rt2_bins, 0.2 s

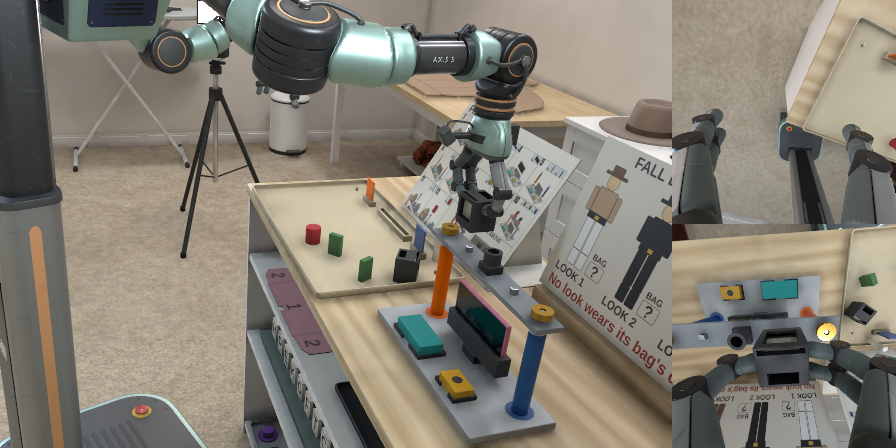R 415 -610 246, 0 0 -100, 33 94 0, 41, tips 0 -31 131, 12 27 129, -12 28 129. L 566 188 217, 0 0 -100, 0 -100 0, 126, tips 0 75 145, 12 -74 147, -12 -74 147. Base. Camera -381 -1241 643, 58 71 -41, 79 -60 8

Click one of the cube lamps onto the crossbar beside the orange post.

0 128 127 127 128 128 128 201 128 128 128 128 128 128 128 128 128 128 127 128 128 128 128 0 128 128 128 128 128 128 128 128 128 128 128 128
